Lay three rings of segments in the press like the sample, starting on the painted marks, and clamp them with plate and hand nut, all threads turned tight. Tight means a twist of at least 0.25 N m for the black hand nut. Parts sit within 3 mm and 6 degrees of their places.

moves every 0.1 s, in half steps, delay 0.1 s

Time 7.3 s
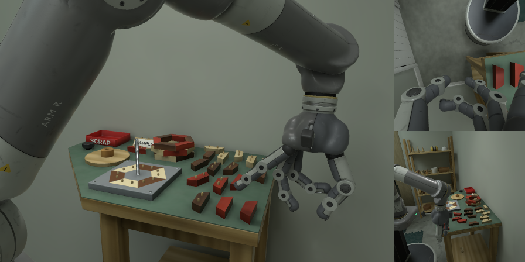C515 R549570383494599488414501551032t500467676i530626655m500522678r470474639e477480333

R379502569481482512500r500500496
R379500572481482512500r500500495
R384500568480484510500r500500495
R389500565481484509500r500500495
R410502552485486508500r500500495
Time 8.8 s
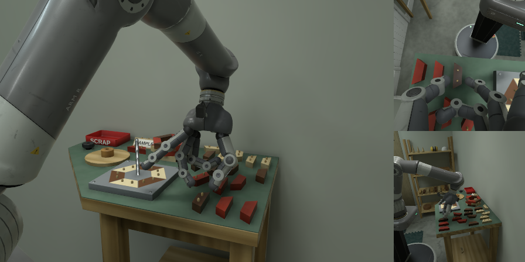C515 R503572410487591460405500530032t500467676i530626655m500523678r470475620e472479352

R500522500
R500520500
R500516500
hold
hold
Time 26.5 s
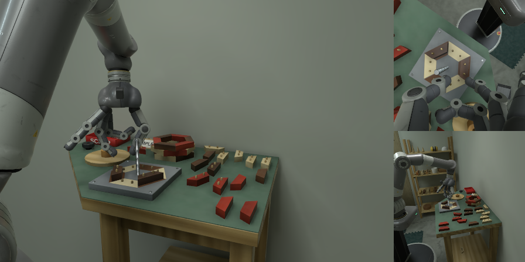C515 R451564444505597475402500482030t500469676i530626655m500523678r470475619e454475365

R585502542500582500500
R590502538500592500500
R588500537502594499500
R590500533500594497500
R589500529500594500500
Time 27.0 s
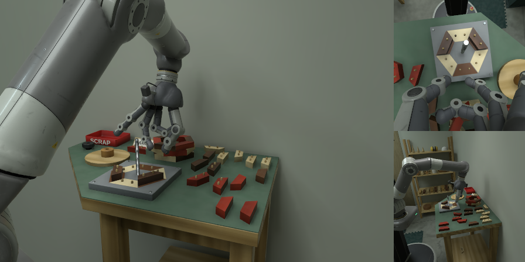C515 R474564455485596478418500557030t500469676i530626655m500523678r470475619e467484374

R589500526502594499500
R591500522502594499500
R588500519502594499500
R590500514502596499500e524508485
R590498512502594499500e521504482
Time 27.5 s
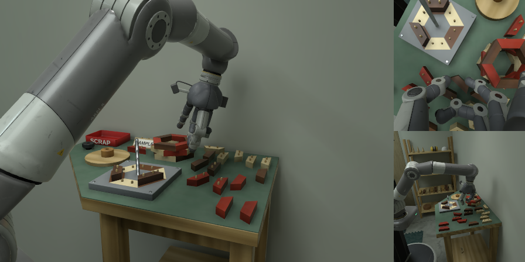C515 R499564463474597498495501600030t500469676i530626655m500523678r470475619e475490375

R591498510502594499500
R589500510503594497500
R587500506503594497500
R589498502502594499500
R591498500502596499500
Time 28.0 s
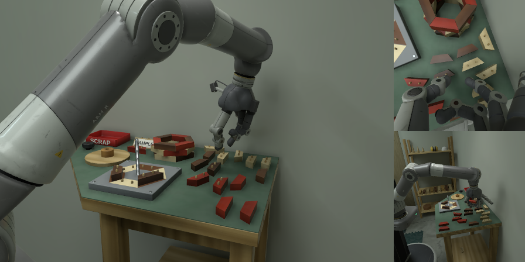C515 R524565466483597519576501565030t500469676i530626655m500523678r470475619e479491373

R589502499500594497500
R587512496500590497500
R580526494502582496500
R557532495502558496500
R530528498502532499500
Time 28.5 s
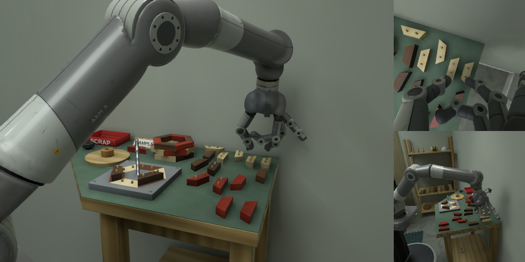C515 R549568465503597525599501483030t500469676i530626655m500523678r470475619e479493376

R511516498502514499500
hold
hold
hold
R500508503499500498500
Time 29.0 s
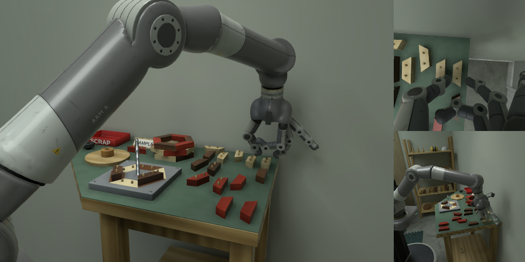C515 R553571464508597525595500469030t500469676i530626655m500523678r470475619e479494377

R500516503
R498518501
R499516498
R499516498500502500500
R500516500
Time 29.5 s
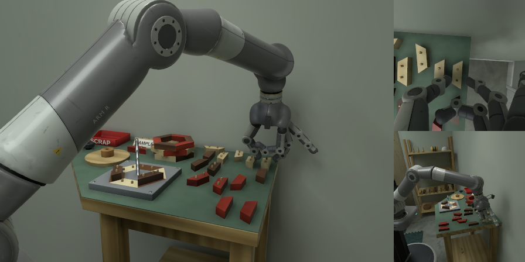C515 R553575465508597524595500468030t500469676i530626655m500523678r470475619e479494378

R500514500500500500500
R500512500
R500510500
R500506500
R500502500
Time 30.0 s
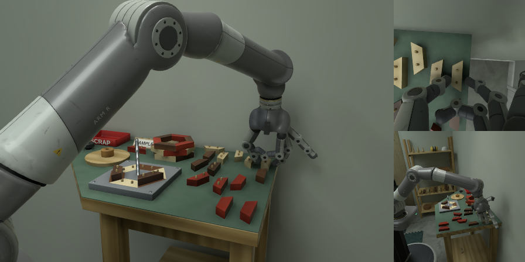C515 R553579465509597524595500468030t500469676i530626655m500523678r470475619e480495378

hold
hold
Rt500504500m500489497
hold
Rm500489497
Rt500503500m500490498
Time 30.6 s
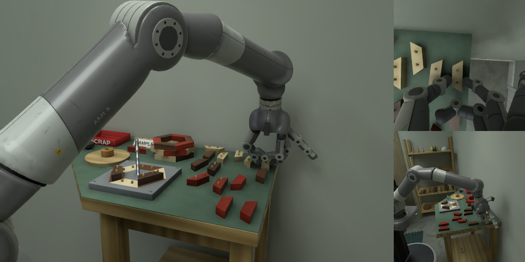C515 R553579465509597524595500468021t500471676i530626655m500516676r470475619e480495378

Rt500504499m500490497
Rt500507499
Rt500509498
Rt500511497m500492497
Rt500513496
Rt500514496
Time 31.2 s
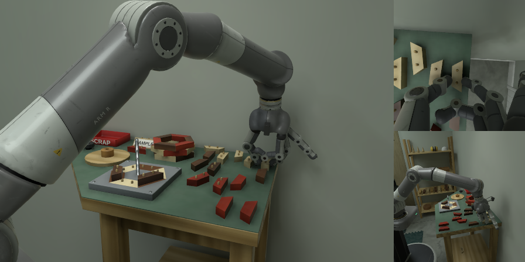C515 R553579465509597524595500468019t500472676i530626655m500515676r470475619e480495378

hold
hold
hold
hold
R502502499e506502495
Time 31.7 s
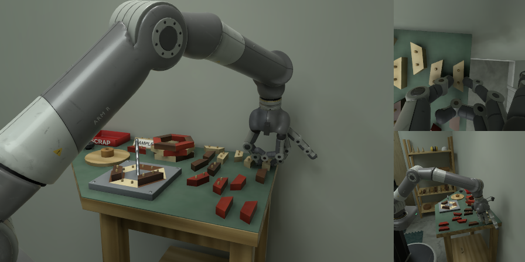C515 R553579465509597524595500468019t500475676i530626655m500517677r470475619e480495378

hold
hold
hold
R500486500
R499468498501498502500
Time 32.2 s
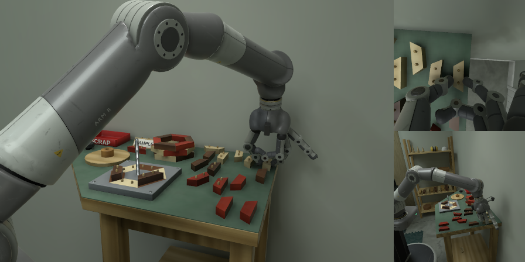C515 R553579465509597524595500468019t500476676i530626655m500518677r470475619e480495377

R487448498500490500500
R472442495500478500500
R438458493500454500500
R404482488498430501500
R386496485498414501500
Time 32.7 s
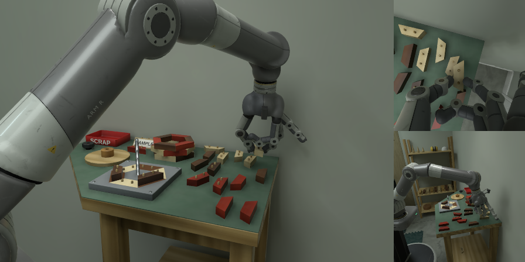C515 R543567463502597526600500494019t500476676i530626655m500518677r470475619e477490373

R379500486501408502500
R378500485500408503500
R376498483498406501500
R376500486498406501500e487488485
R376500486498408501500
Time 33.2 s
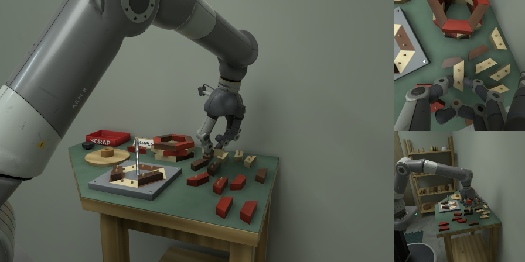C515 R509567459482597518568499573019t500476676i530626655m500518677r470475619e470482365

R376500486498408501500
R373500486497406503500
R375500488497406503500
R376500489498408501500
R378500488498412501500
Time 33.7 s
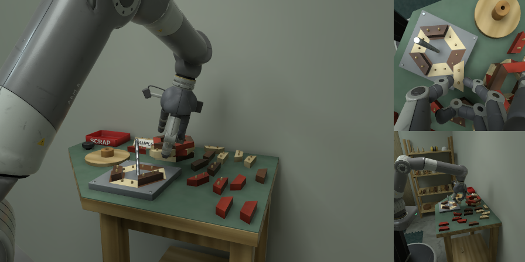C515 R475567455475597497486500599019t500476676i530626655m500518677r470475619e465479364

R386500488498418501500
R424500492498444501500
R459500496498470501500
R485500498500488503500
hold
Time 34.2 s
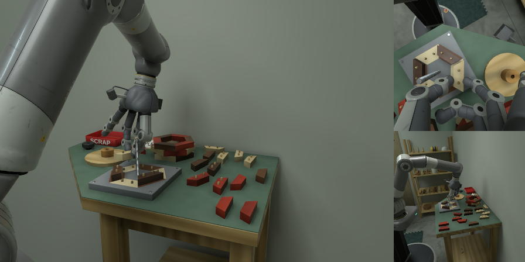C515 R454567452480597484437500577019t500476676i530626655m500518677r470475619e459478367

R500500500500500500500
R500500500
R500502500
R497508500
R497516500500502500500
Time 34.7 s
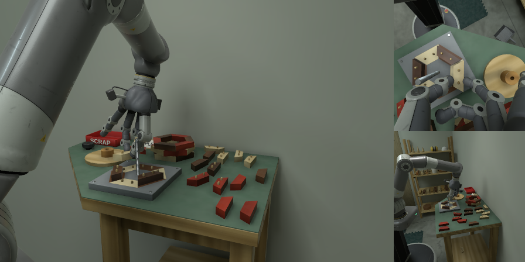C515 R453567452480597484436500577019t500476676i530626655m500518677r470475619e459478367

R499518498
R502516496
R506514495
R508510493
R503506495
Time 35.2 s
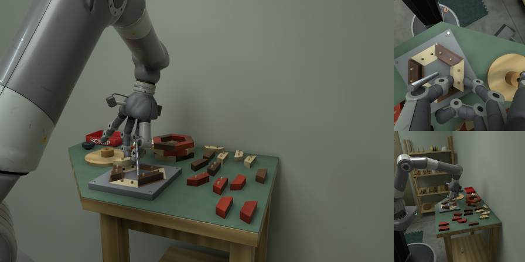C515 R454572451480597484437500578019t500476676i530626655m500518677r470475619e460478368

R502504496
R502506499
R500508500
R500508500e510506502
R500506500
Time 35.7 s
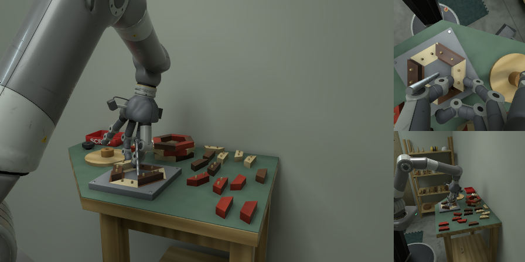C515 R454574451480597484437500578019t500476676i530626655m500518677r470475619e460478367

R502504499
hold
hold
Rt500486500m500507500
Rt500487499
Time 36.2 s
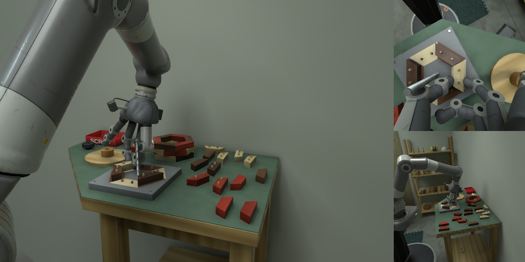C515 R454574451480597484437500578019t500476676i530626655m500518677r470475619e461479367

Rm500507499
Rt500493499m500504500
Rt500500501m500500501
Rt500504501m500498501
Rt500508502
Rt500509501m500498500
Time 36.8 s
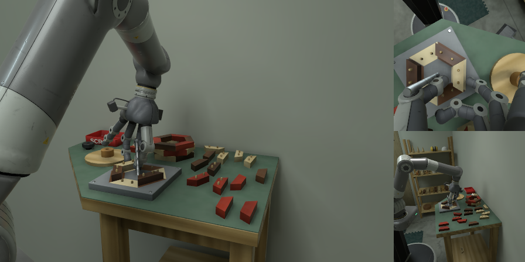C515 R454574451480597484437500578036t500465676i530626655m500524678r470475619e461479367

Rt500503500
Rt500498499
hold
hold
R500484500t500498500
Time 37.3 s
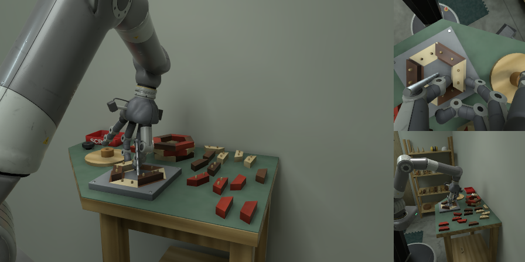C515 R454574451480597484437500578030t500469676i530626655m500522678r470475619e461479367

R500466500
R500438500
R501420502500502500500
R510426502499510498500
R525446504497522500500
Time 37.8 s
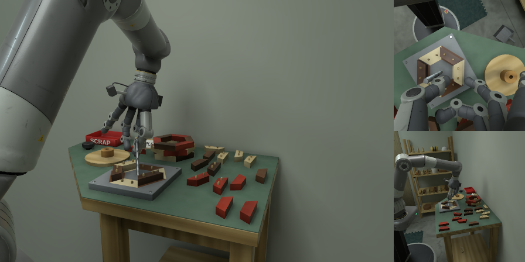C515 R454562451480597484438500578031t500468676i530626655m500522678r470475619e458476365

R557472511498548501500
R587492514500574500500
R605500517500590500500
R608500520500594500500
R608500520500596500500
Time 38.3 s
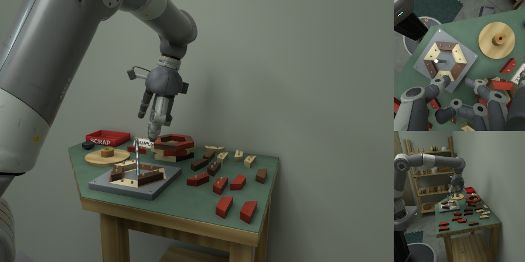C515 R472554454475597496486501599032t500468676i530626655m500522678r470475619e460477363

R608500520502596499500
R606500521502596499500
R605500520502596499500
R606500521502596499500e514508504
R606502521503594497500e516510510
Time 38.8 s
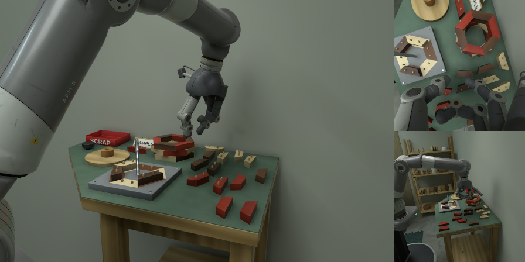C515 R502554460481597517571501570032t500467676i530626655m500522678r470475619e464479364

R606514521500596497500e514514519
R603530524500596497500
R599556525500590497500
R591574522502582496500
R564566516502560496500
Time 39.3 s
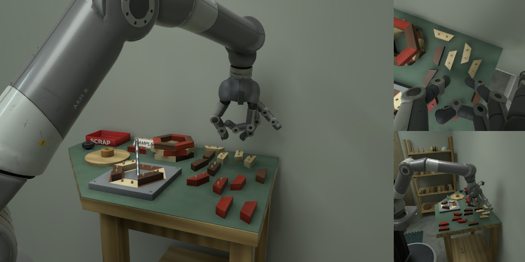C515 R531561467502597525599501488032t500467676i530626655m500522678r470475619e470485371

R533544508500532497500
R514520504500514497500
hold
hold
hold
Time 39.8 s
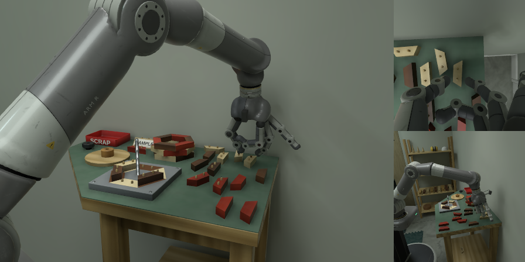C515 R541571469510597523591500458032t500467676i530626655m500522678r470475619e472489377

R500510500502498499500
R500518500
R499524498502498499500
R500526500
R500522500
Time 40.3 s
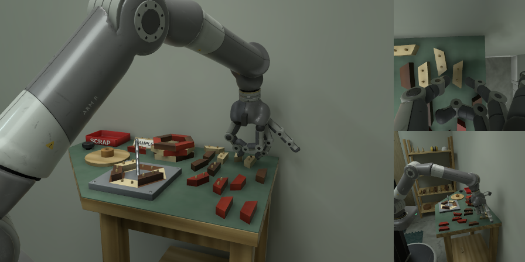C515 R541575469511596524591500459032t500467676i530626655m500522678r470475619e472489377

R500518500
R500510500
R500506500
hold
hold
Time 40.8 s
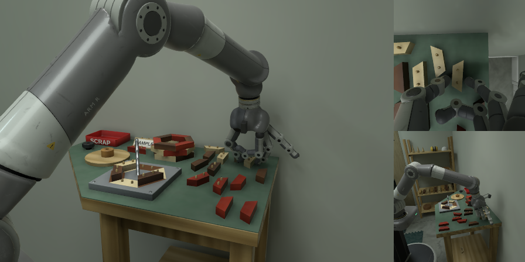C515 R541579469511596524591499459032t500467676i530626655m500522678r470475619e473490377

hold
Rt500506500m500489497
hold
Rm500489497
Rm500490497
Rt500505500m500489497
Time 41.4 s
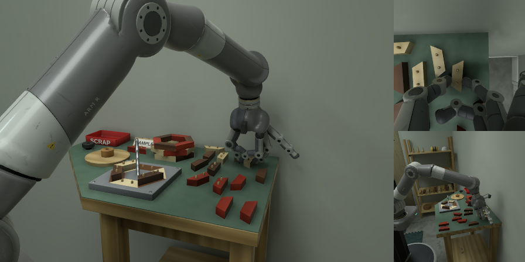C515 R541579469511596524591499459021t500471676i530626655m500515676r470475619e473490377

Rt500508500
Rt500510499
Rt500513497
Rt500514496
Rt500514494
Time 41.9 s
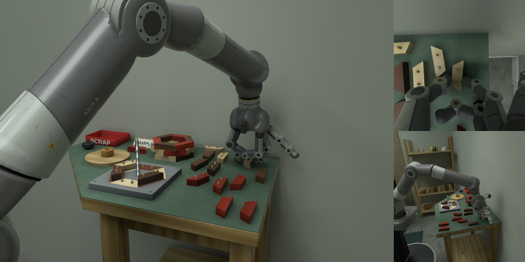C515 R541579469511596524591500459019t500473677i530626655m500515677r470475619e473490377

hold
hold
R500486500
R499468498501498502500
R489448494501490502500
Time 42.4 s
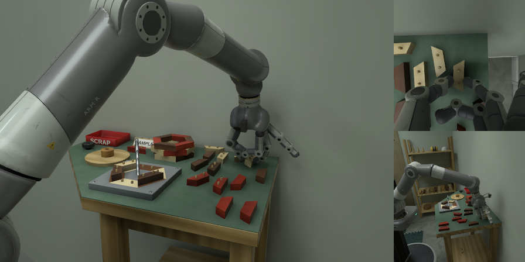C515 R541577469511596524591500459018t500476675i530626655m500518678r470475619e473489377

R475442487500478500500
R444460472498452501500
R416482456498430501500
R403494447498430501500
R394498446498444501500
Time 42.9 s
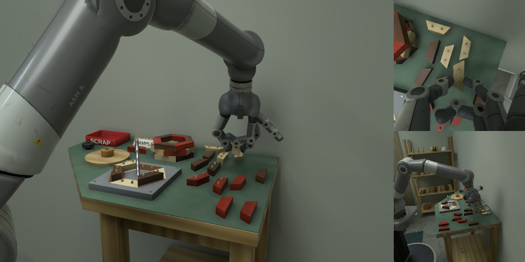C515 R526567461501596526600500499018t500476675i530626655m500518678r470475619e468482368

R390500445498468501500
R389500443498488501500
R389500443
R390500445
R396500445
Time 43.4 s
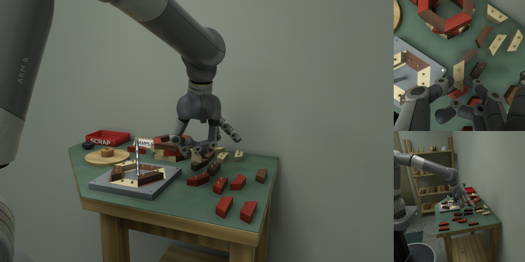C515 R496567446495597526598499520018t500476675i530626655m500518678r470475619e449470353

R407500451
R434500467
R463500482
R485502492
hold
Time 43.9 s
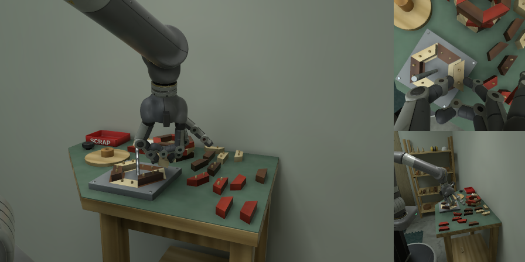C515 R478567437495597525598500520018t500476675i530626655m500518678r470475619e430465342

hold
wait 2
R500498500
R498498501
hold
R500498500
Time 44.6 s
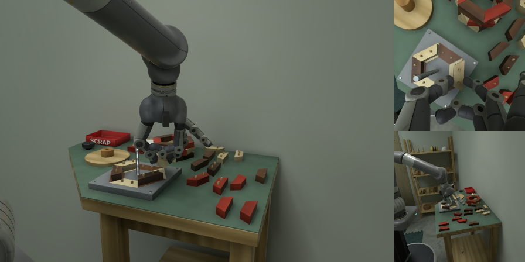C515 R478567437495597525598500520018t500476675i530626655m500518678r470475619e430465342

hold
hold
R500510503500504500500
R498520504500506500500
R497522503500504500500
R494518500
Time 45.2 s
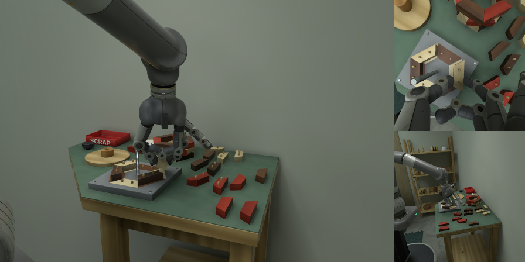C515 R477569437495597525598500518018t500476675i530626655m500518678r470475619e431465343

R493514498
R493508498
R493506498
R496506498
R500508500
